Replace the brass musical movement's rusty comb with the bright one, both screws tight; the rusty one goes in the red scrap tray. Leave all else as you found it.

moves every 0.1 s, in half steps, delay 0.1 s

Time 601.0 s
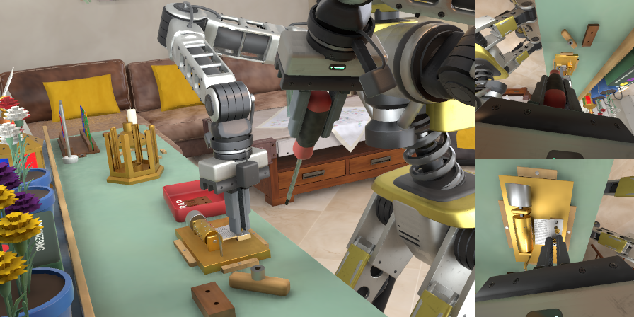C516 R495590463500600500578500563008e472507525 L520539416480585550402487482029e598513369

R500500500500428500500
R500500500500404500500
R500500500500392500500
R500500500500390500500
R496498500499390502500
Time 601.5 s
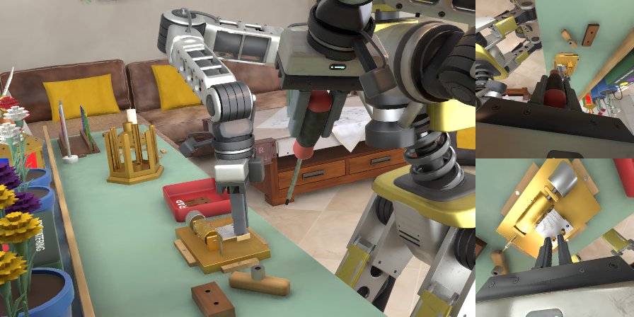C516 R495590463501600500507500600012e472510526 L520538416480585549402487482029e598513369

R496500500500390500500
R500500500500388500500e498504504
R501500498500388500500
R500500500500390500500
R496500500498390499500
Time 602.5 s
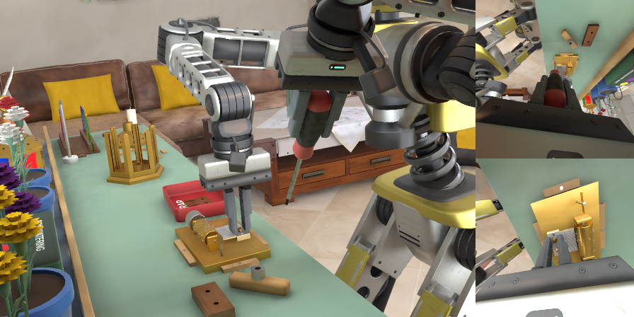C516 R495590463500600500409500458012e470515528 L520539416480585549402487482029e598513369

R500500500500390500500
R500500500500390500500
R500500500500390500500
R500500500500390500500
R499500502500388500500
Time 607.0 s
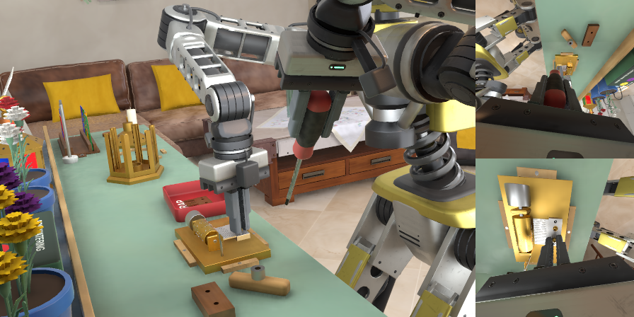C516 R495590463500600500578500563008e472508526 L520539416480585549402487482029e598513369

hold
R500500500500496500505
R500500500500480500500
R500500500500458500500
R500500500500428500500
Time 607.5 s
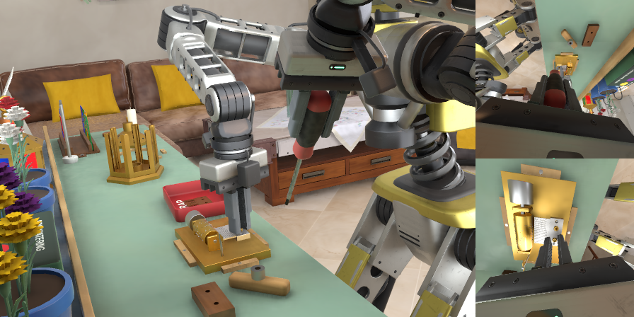C516 R495590463500600500571500571013e472508526 L520539416480585549402487482029e598513369

R500500500500404500500e498504504
R500500500500392500500
R500500500500390500500
R498500499500390500500
R500500500500388500500
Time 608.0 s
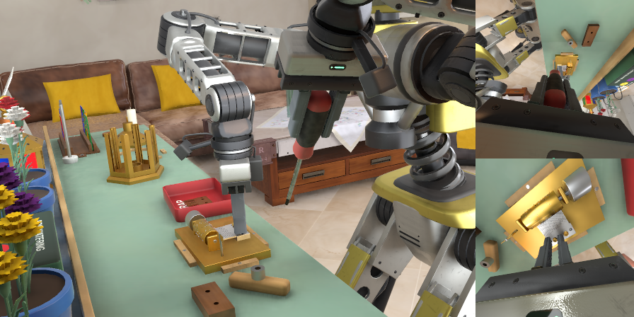C516 R495590463500600500487500599013e471510526 L520539416480585550402487482029e598513369

R500500500500388500500
R500500500498390499500
R500500500500390500500e498502504
R500500500500390500500
R500500500500388500500
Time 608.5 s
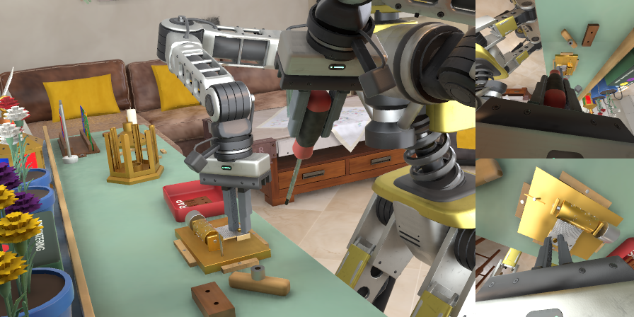C516 R495590463500600500408500539013e470513527 L520538416480585549402487482029e598513369

R500502500500388500500
R500500500500390500500
R500500500500390500500
R500500500500390500500e499502502
R500500500500390500500
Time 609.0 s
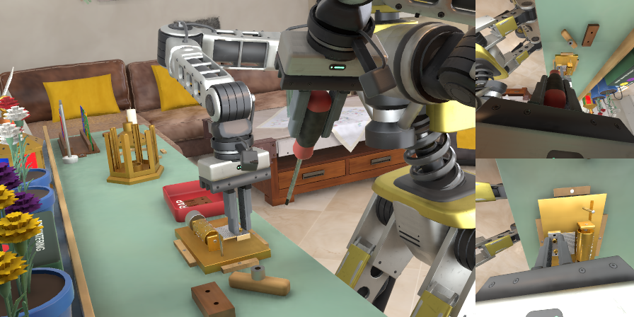C516 R495590463500600500420500440013e470516528 L520539416480585549402487482029e598513369

R500500500500390500500
R500500500500388500500
R500500500500388500500
R500500500500390500500
R500500500501390498500e500500500
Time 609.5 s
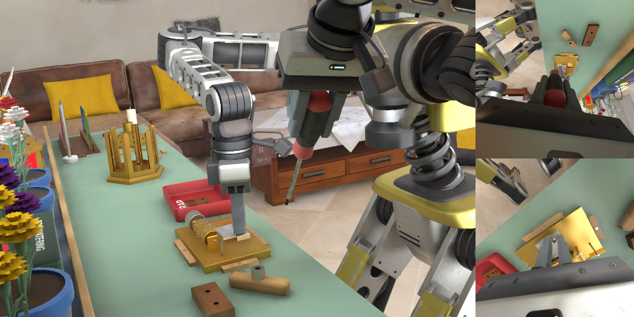C516 R495590463500600500511500401013e470518528 L520539416480585550402487482029e598513369

R500500500501388498500
R500500500500388500500
R500500500499390502500
R500500500500390500500
R500500500500394500500
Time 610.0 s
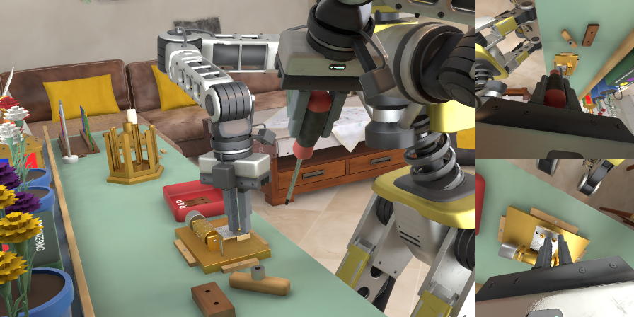C516 R495590463500600500591500459013e469519529 L520539416480585549402487482029e598513369

R500500500500416500500e500498500
R500500500500446500494
R500500500500490500500
R500500500500532500500
R500500500500572500500
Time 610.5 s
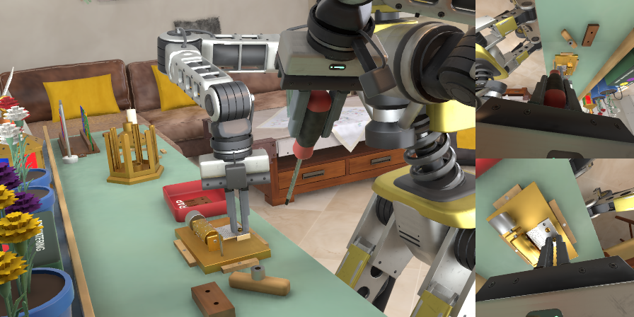C516 R495590463500600500600500504008e469519529 L520539416480585549402487482029e598513369

R500500500500600500500
R502500501500612500500
R502500501500614500500e503490495
R502500501500614500500
R503502499501614498500
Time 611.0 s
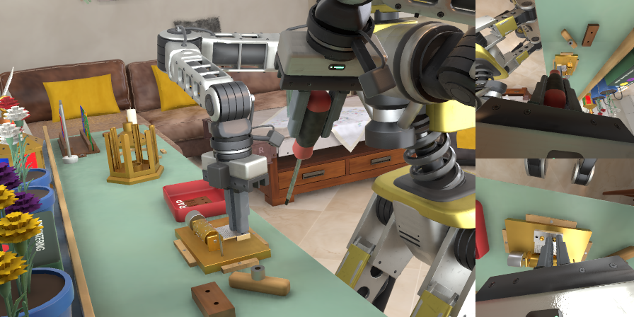C516 R494590463499600500561500421008e469518528 L520539416480585549402487482029e598513369

R503500499501614498500
R503500499500614500500
R503500499498614499500e502490501
R504500497498614499500
R504500497500614500500
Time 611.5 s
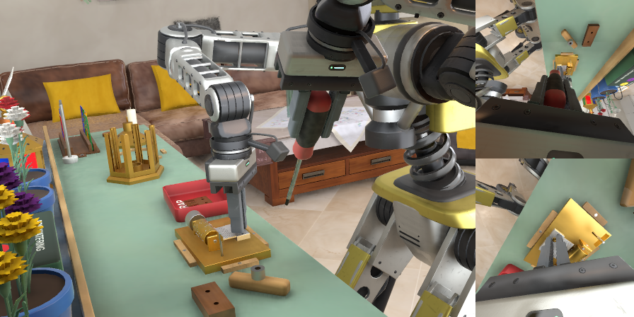C516 R494590463500600500470500404008e470516528 L520539416480585549402487482029e598513369

R504500497500614500500
R502500496498616499500
R502500496498616499500
R502500496498614499500
R501502498500614500500e502490496
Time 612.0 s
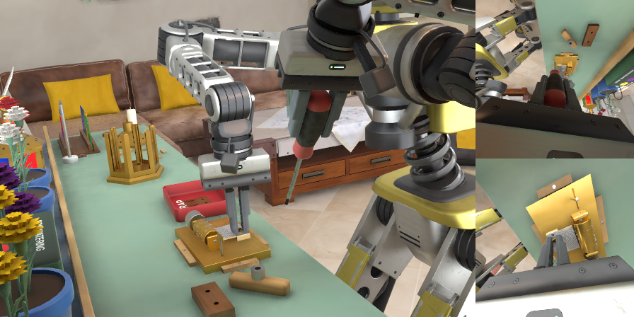C516 R495590463500600501402500481008e470515528 L520539416480585549402487482029e598513369

R501502498500614500500
R501500498499614502500
R501500498499614502500
R501502498498614499500e504486497
R501500498498614499500
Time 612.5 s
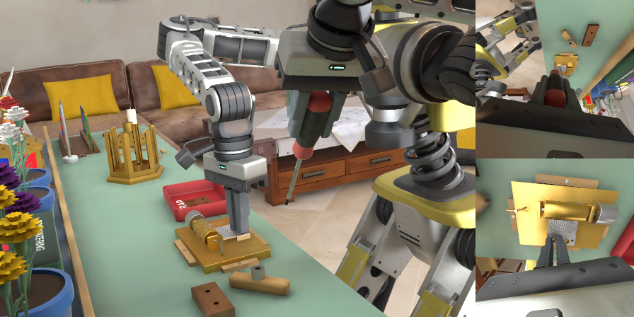C516 R494590463500600500444500583008e471513527 L520539416480585549402487482029e598513369

R501500498500614500500
R501500498500614500500
R501500498500614500500
R501500498500614500500
R501500498500608500500
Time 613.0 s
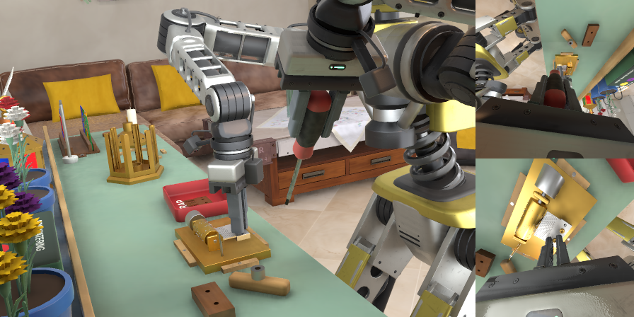C516 R494590463500600500546500589008e472509526 L520539416480585549402487482029e598513369

R501500498500568500500
hold
R501500498498504499500
hold
hold
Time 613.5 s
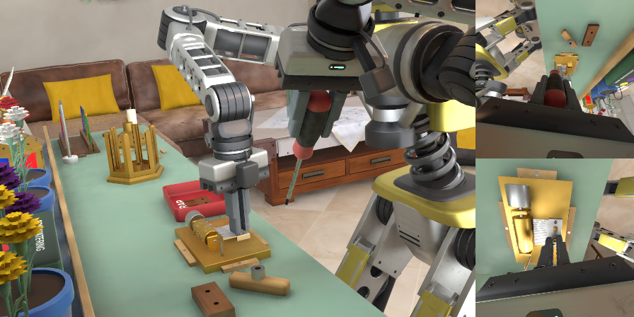C516 R494590463500600500578500563008e472508526 L520539416480585549402487482029e598513369

R501500498500478500504
R501500498500454500500
R501500498500426500500e498502504
R500500500500402500500
R499500502500392500500
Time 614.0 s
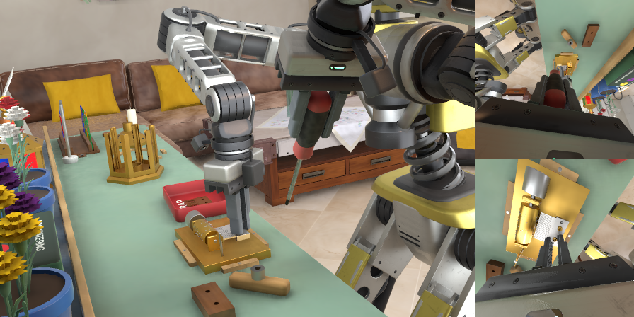C516 R495590463500600500554500584012e472509526 L520539416480585550402487482029e598513369

R499500502500390500500
R500500500500390500500
R500500500500390500500
R498500499498388499500
R500500500500388500500e498502504
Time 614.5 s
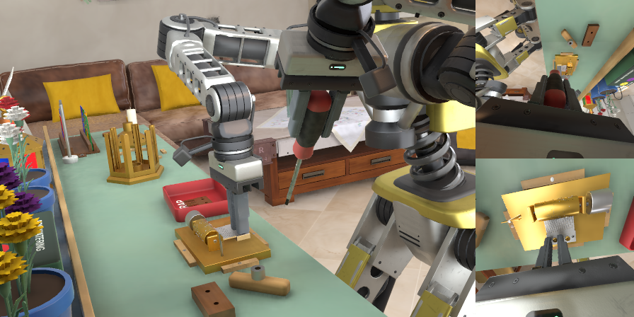C516 R495590463500600500447500585012e471512527 L520539416480585549402487482029e598513369

R500500500500390500500
R501500498500390500500
R500502500500390500500
R500500500500388500500
R500500500500388500500
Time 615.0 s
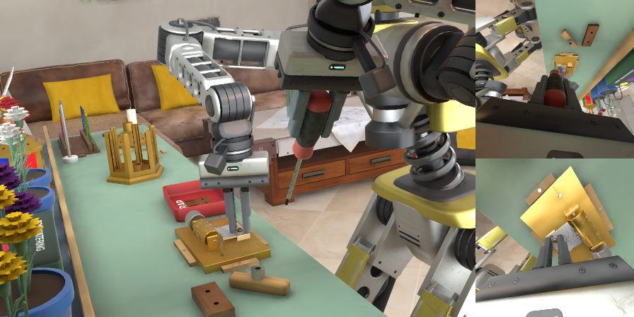C516 R495590463500600500400500498012e470515527 L520539416480585549402487482029e598513369

R500500500500390500500
R500500500500390500500e499502502
R500500500500388500500
R500500500500388500500
R500500500500390500500
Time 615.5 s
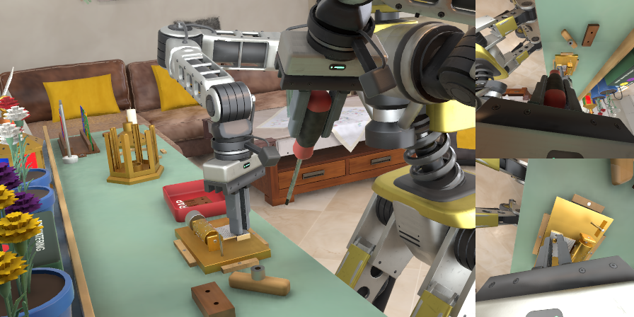C516 R495590463500600500452500412012e470516528 L520539416480585549402487482029e598513369

R500500500500390500500
R500500500500390500500e500500500
R500500500500388500500
R500500500500388500500
R500500500500390500500
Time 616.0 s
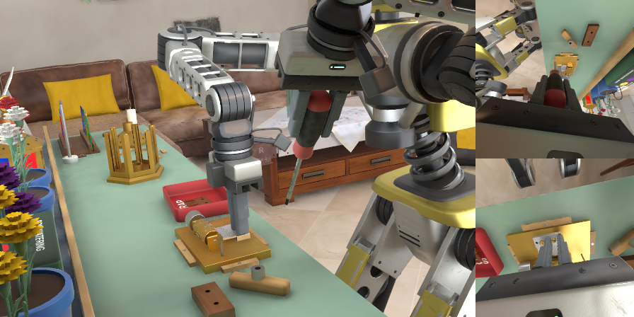C516 R495590463500600500551500414012e470518528 L520539416480585549402487482029e598513369

R500500500500390500500
R500500500500388500500
R500500500500394500500
R500500500502416501500e500494500
R500500500502446501495
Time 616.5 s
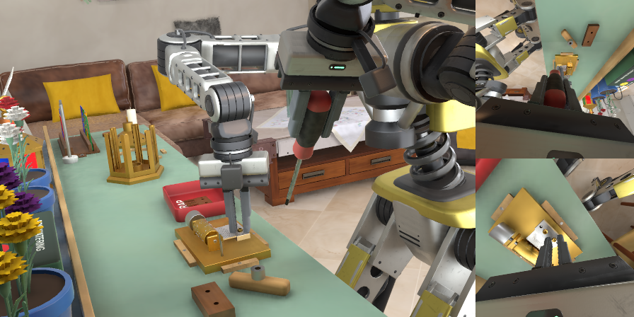C516 R495590463500600500600500496012e469520529 L520539416480585549402487482029e598513369

R500500500500490500500
R500500500500532500500
R500500500500572500500
R500500500500600500500
R502500501500612500500
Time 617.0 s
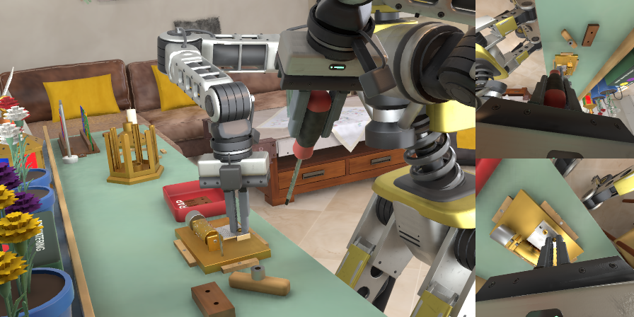C516 R494590463500600500597500474008e469519528 L520539416480585549402487482029e598513369

R502500501500614500500
R502500501500614500500e502494496
R503500499500614500500
R503500499500614500500
R503500499498614499500e502494496
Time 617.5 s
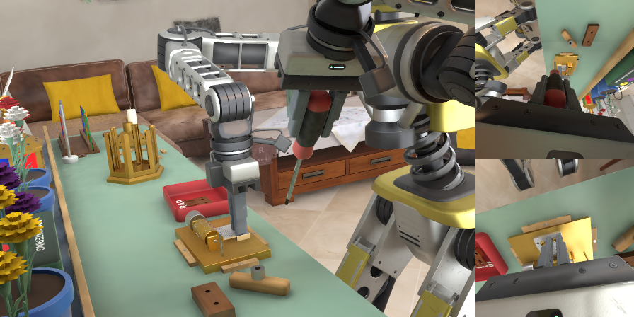C516 R494590463500600500534501406008e470518528 L520538416480585549402487482029e598513369

R503500499498616499500
R503500499498616499500
R504500497500614500500
R504500497500614500500e503492495
R502500496498614499500
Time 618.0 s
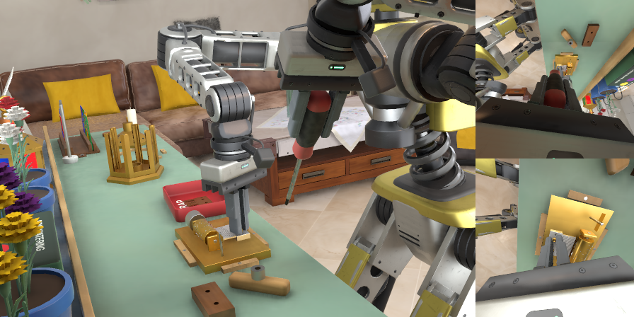C516 R494590463499600501426500433008e470517528 L520539416480585549402487482029e598513369

R502500496498614499500
R502500496498614499500e502488501
R502500496498614499500
R502500496499614502500
R502500496499614502500
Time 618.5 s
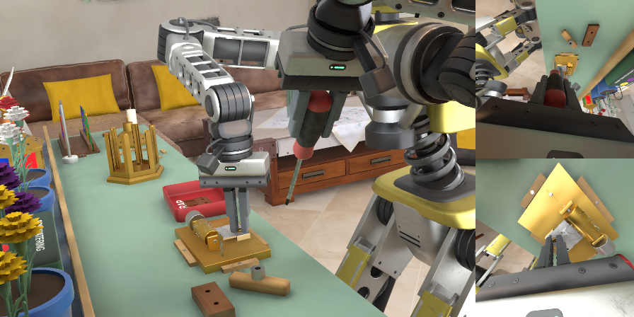C516 R495590463500600501402500522008e470514528 L520539416480585549402487482029e598513369

R499500497498614499500
R499500497498614499500
R499500497500614500500e504488493
R501500498500614500500
R501500498499614502500
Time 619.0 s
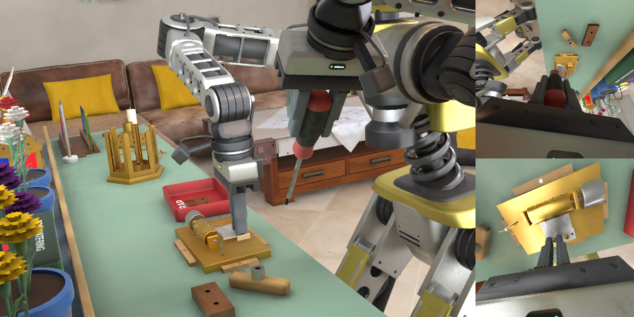C516 R495590463500600501483499598008e471512527 L520538416480585549402487482029e598513369

R501500498499616502500
R501500498500616500500e504486496
R501500498498606499500
R501500498500566500500
R501500498500524500500
